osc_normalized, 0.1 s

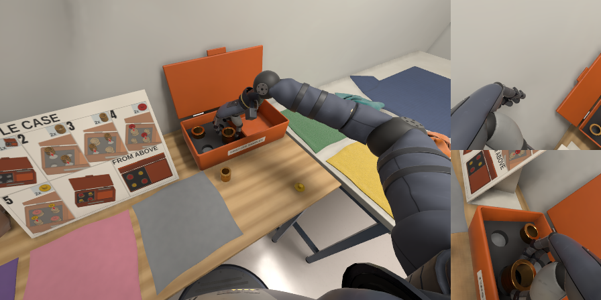R 579 -81 938, 0 0 -100, 43 90 0, 42, tips 15 14 124, 24 71 126, 6 71 125, -10 43 56, -22 42 51. L 600 114 1398, 0 0 -100, -100 0 0, 96, tips 15 12 123, 21 -106 124, 4 -106 125, -13 -107 122, -28 -104 102. Base. Head -8 50. Camera 127 -11 1385, 64 -9 -77, -14 -99 0

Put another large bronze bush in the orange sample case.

[-0.001, -0.002, -0.008, 0.000, 0.000, 0.000, 0.43, 0.000, 0.000, 0.000, 0.000, 0.000, 0.000, 0.000, 0.000, 0.000, 0.000, 0.000, 0.000, 0.000, 0.000, 0.000, 0.000, 0.000, 0.000, 0.000, 0.000, 0.000, -1.00, 0.000, 0.000, 0.000, 0.000, 0.000, 0.000, 0.000, 0.000, 0.000, 0.000, 0.000, 0.000, 0.000, 0.000, 0.000, 0.000, 0.000, 0.000, 0.000, 0.000]
